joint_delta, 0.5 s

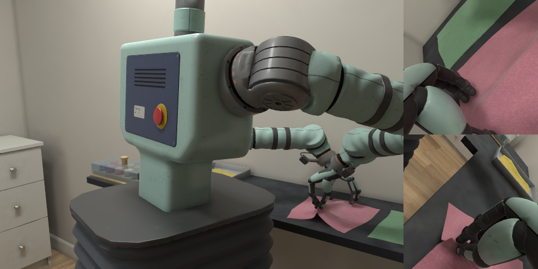R joints 66 45 -81 95 116 -52 -39, 407 -51 46, 0 0 -100, -22 97 0, 0, tips 13 35 104, 19 43 105, 3 42 104. L joints 55 10 -34 51 82 -70 -27, 561 -13 17, 0 -2 -100, -31 95 -1, 49, tips 13 -8 104, 18 -70 105, 3 -70 105. Torso joints 285. Base. Camera -408 -678 429, 55 81 -18, 82 -57 -2

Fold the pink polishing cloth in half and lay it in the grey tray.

R500500500499501500499501t501512495i498492497m500497499 L500495501485499509486499t500500500i500500500m500500500 B500500500
